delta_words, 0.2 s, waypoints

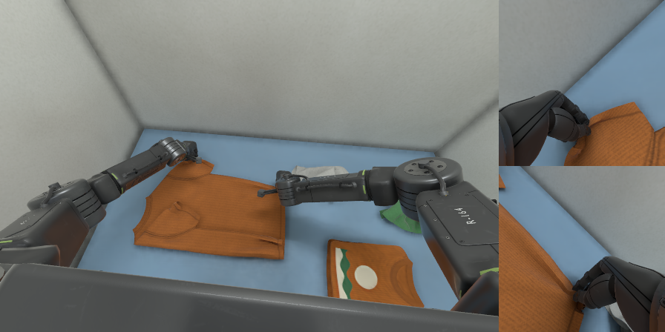R 107 714 361, 0 100 0, 10 0 99, 0, tips 12 34 104, 19 42 106, 2 41 106, -11 38 102, -24 40 92. L -216 714 490, 0 100 0, -10 0 -100, 0, tips 12 -34 105, 18 -43 106, 3 -40 105, -11 -38 102, -24 -40 92. Base. Head 6 57. Camera 1527, 0 84 54, 100 0 0

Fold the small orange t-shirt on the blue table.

R down 1 near 1 tipaway 0t506533481i496479489m503490495r500500500l500500500 L left 1 up 4 near 3 tipaway 0t505465480i497521489m502510495l500500500 B500500500
